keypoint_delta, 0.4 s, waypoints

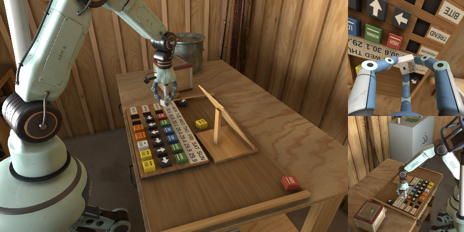R -56 484 912, -3 100 2, -10 -2 99, 40, tips 0 -28 146, 24 14 146, -23 13 147. Base. Camera 586, -2 53 85, 100 4 0

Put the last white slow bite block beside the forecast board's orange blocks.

R441500460513501519466500469t500504499i495498498m505497498 B500500500
